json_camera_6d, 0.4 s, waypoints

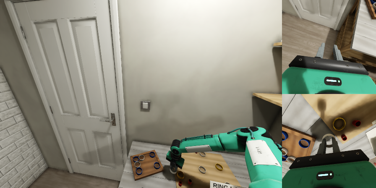R 236 541 725, 1 94 35, 78 21 -59, 20. L -329 632 427, -1 44 90, 100 1 1, 30. Base. Camera 1605, 0 -94 -35
{"right": {"position": [0.236, 0.541, 0.725], "rotation": [0.629, -0.275, 0.727, 0.778, 0.212, -0.592], "gripper": 0.020}, "left": {"position": [-0.329, 0.632, 0.427], "rotation": [0.004, -0.897, 0.441, 1.000, 0.010, 0.011], "gripper": 0.030}, "base": [0.000, 0.000, 0.000]}

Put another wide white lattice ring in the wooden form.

{"right": {"position": [0.136, 0.535, 0.741], "rotation": [0.573, -0.285, 0.768, 0.819, 0.196, -0.539], "gripper": 0.024}, "left": {"position": [-0.330, 0.632, 0.427], "rotation": [0.004, -0.897, 0.441, 1.000, 0.010, 0.011], "gripper": 0.030}, "base": [0.000, 0.000, 0.000]}
